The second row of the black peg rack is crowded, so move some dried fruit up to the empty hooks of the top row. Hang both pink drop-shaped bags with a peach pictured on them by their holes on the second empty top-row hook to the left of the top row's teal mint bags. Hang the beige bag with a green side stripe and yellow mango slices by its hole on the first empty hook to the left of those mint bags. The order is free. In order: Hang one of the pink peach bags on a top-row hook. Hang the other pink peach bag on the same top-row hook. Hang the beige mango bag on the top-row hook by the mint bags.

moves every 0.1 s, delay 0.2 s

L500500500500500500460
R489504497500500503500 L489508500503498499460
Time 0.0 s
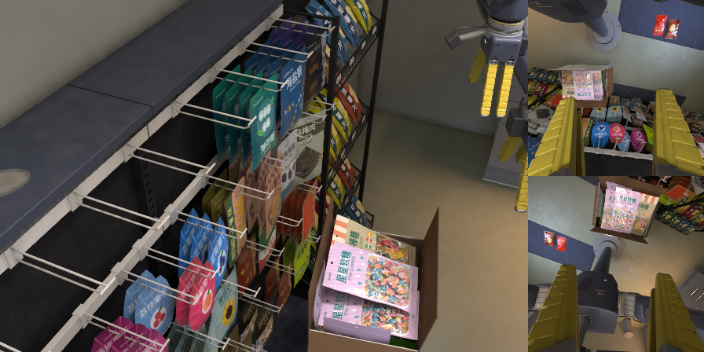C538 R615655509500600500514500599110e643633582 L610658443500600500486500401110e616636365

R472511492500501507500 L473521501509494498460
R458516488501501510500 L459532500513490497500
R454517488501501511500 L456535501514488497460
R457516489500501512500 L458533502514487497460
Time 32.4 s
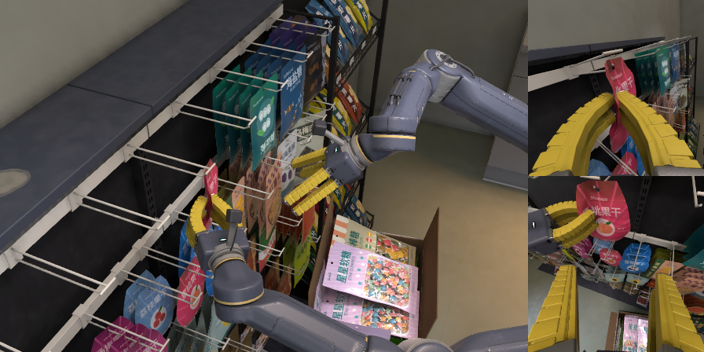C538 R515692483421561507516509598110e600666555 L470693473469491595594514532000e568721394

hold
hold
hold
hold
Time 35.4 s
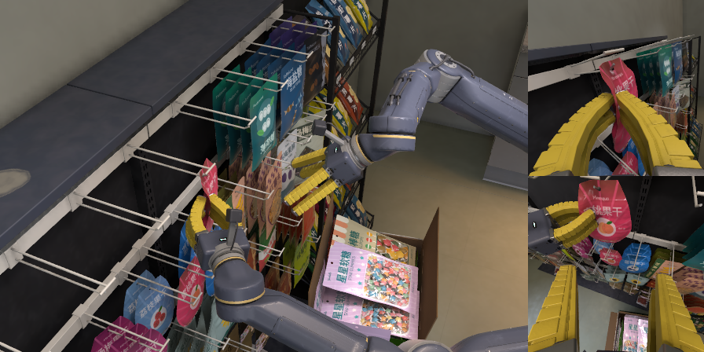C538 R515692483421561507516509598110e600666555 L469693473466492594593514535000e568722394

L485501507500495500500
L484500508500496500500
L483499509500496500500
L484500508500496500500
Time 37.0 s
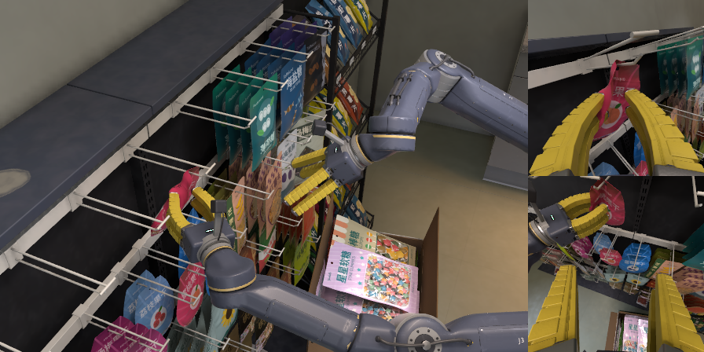C538 R515692483421562507516509598110e600666555 L458694478455492589588513545034e567718405

hold
L498502498
L498506494
L498513488
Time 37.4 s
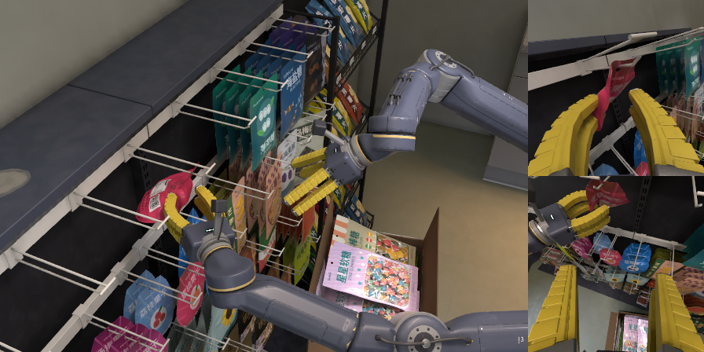C538 R515692483421561507516509598110e600666555 L459694478456491589588514545042e567717406

L498517485
L497519482
L496522476
L499520476
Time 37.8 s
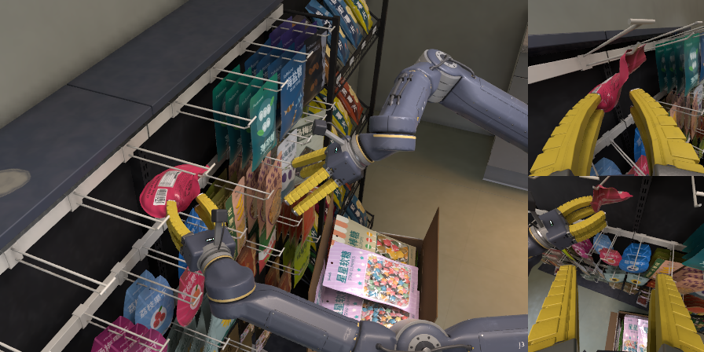C538 R515692483421561507516509598110e600666555 L459698474456491589588514545046e567720404

L500520477
L499517478
R500500500 L499512486
hold
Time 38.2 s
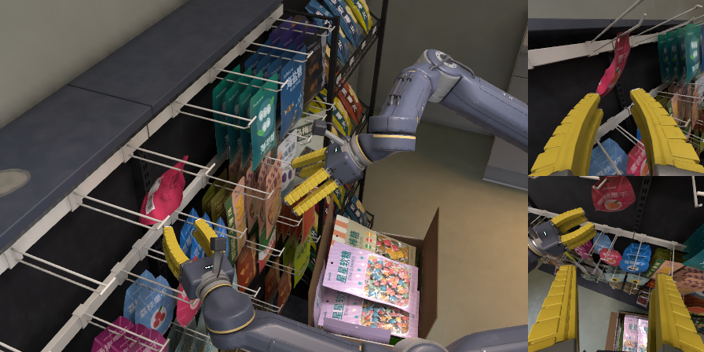C538 R515692483421561507516509598110e600666555 L458707464455491589588514546047e568726397

hold
hold
hold
hold
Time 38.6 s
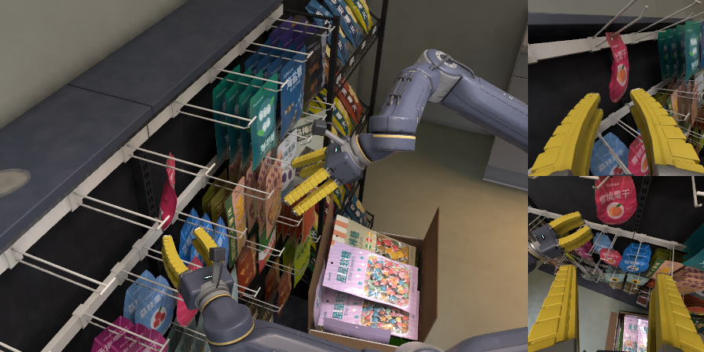C538 R515692483421561507516509598110e600666555 L458709462455491589588514546047e569727396

hold
hold
hold
hold
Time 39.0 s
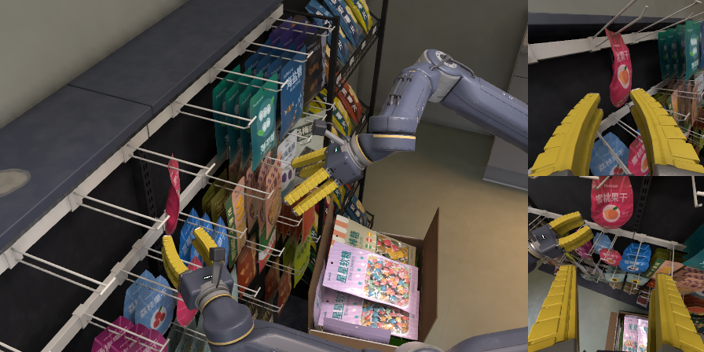C538 R515692483421561507516509598110e600666555 L458709462455491589588514546047e569727396

hold
hold
hold
hold
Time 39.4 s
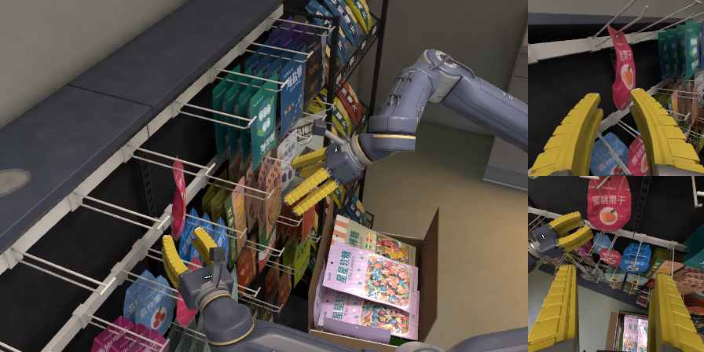C538 R515692483421561507516509598110e600666555 L458709462455491589588514546047e569727396

hold
hold
hold
hold
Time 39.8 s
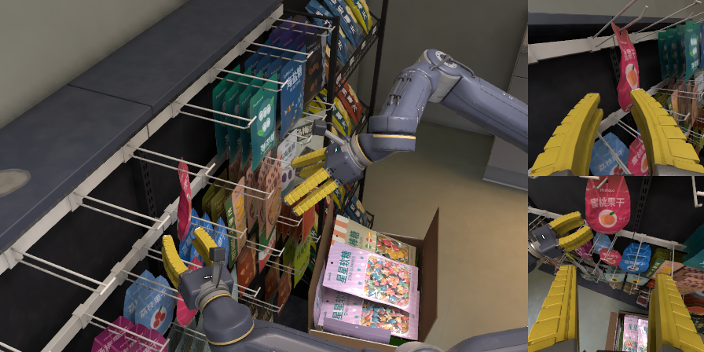C538 R515692483421561507516509598110e600666555 L458709462455491589588514546047e569727396

hold
hold
hold
hold
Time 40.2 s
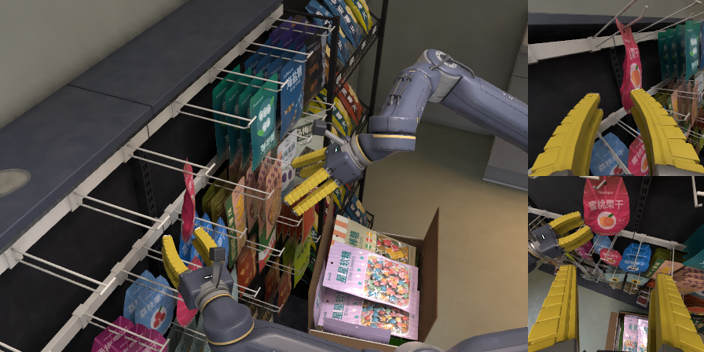C538 R515692483421561507516509598110e600666555 L458709462455491589588514546047e569727396

hold
hold
hold
hold
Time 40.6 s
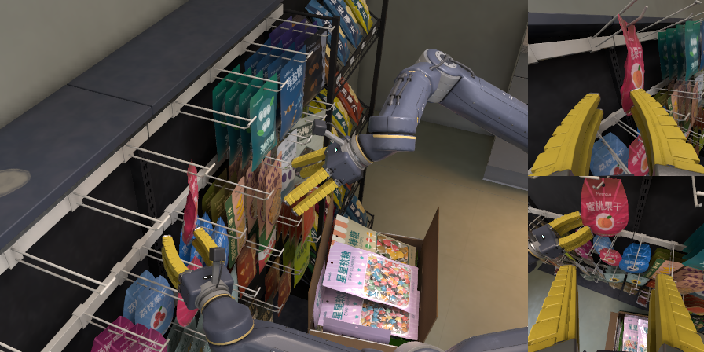C538 R515692483421561507516509598110e600666555 L458709462455491589588514546047e569727396

hold
hold
hold
hold
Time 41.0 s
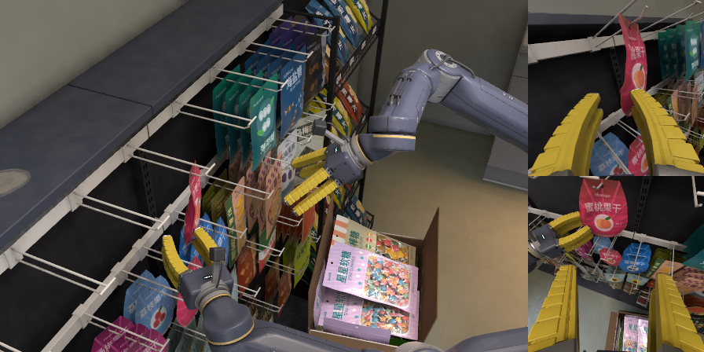C538 R515692483421561507516509598110e600666555 L458709462455491589588514546047e569727396

hold
hold
hold
hold
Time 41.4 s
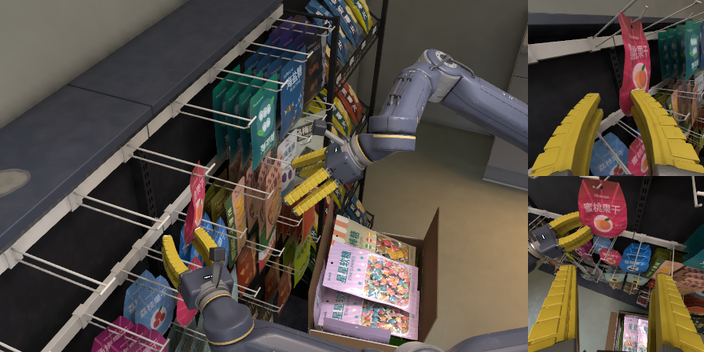C538 R515692483421561507516509598110e600666555 L458709462455491589588514546047e569727396

hold
hold
hold
hold
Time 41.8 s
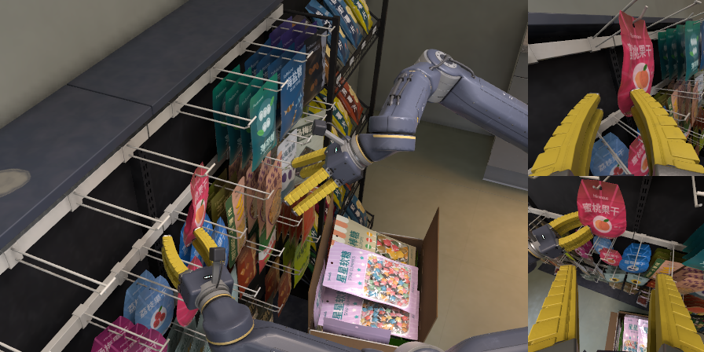C538 R515692483421561507516509598110e600666555 L458709462455491589588514546047e569727396

hold
hold
hold
hold
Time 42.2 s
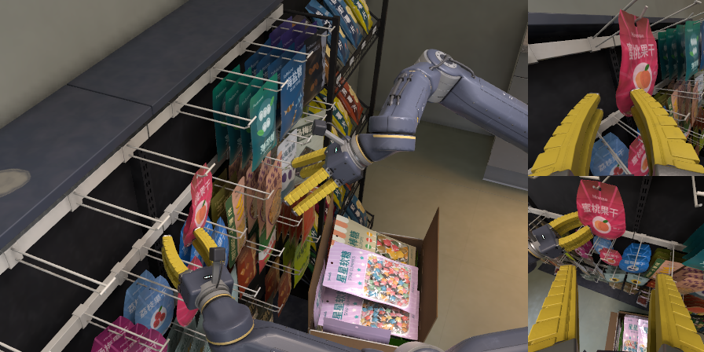C538 R515692483421561507516509598110e600666555 L458709462455491589588514546047e569727396

hold
hold
hold
hold
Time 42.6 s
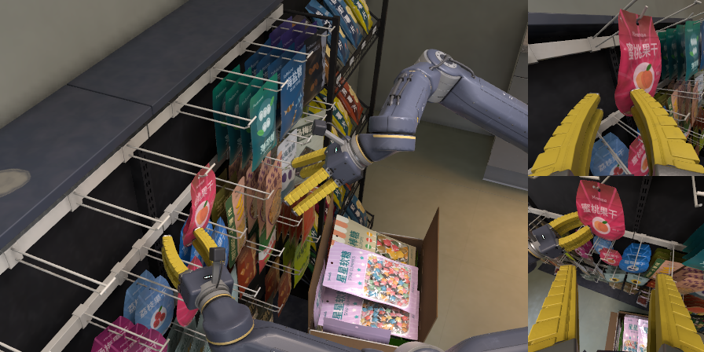C538 R515692483421561507516509598110e600666555 L458709462455491589588514546047e569727396

hold
hold
hold
hold
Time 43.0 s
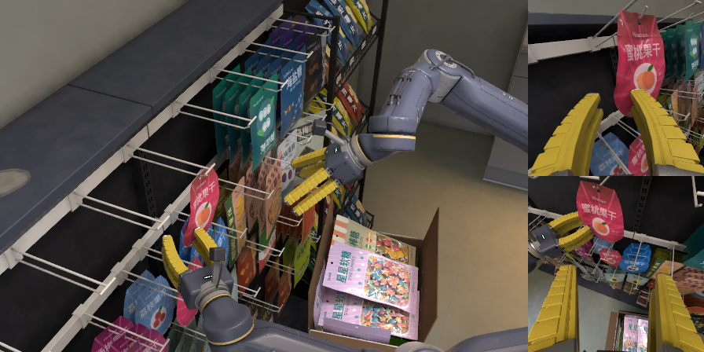C538 R515692483421561507516509598110e600666555 L458709462455491589588514546047e569727396

hold
hold
hold
hold
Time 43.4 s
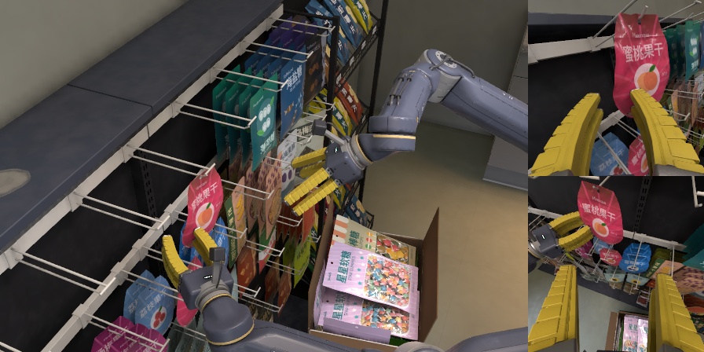C538 R515692483421561507516509598110e600666555 L458709462455491589588514546047e569727396

hold
hold
hold
hold
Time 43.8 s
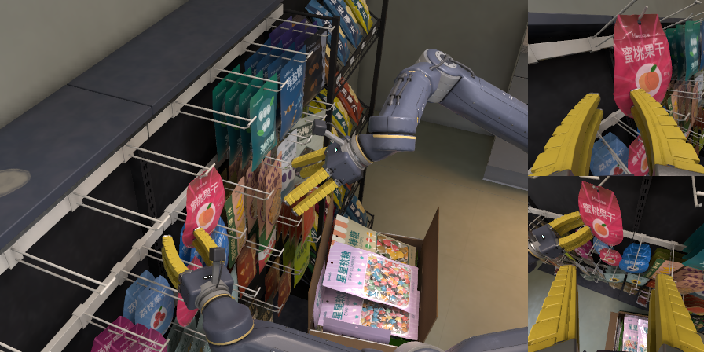C538 R515692483421561507516509598110e600666555 L458709462455491589588514546047e569727396

hold
hold
hold
hold
